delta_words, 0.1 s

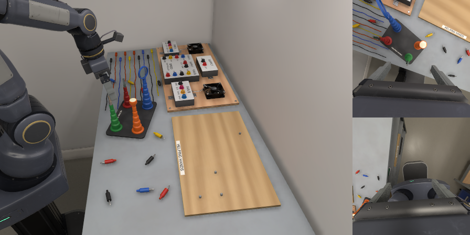R -434 347 240, 0 100 0, -90 0 -44, 110. L -237 469 721, 14 99 7, 41 1 -91, 110. Base. Camera 671, -2 64 76, 100 3 0

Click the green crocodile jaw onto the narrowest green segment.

R right 0 tipaway 0 L right 9 up 17 near 8 ccw 9 tipright 1 B500500500
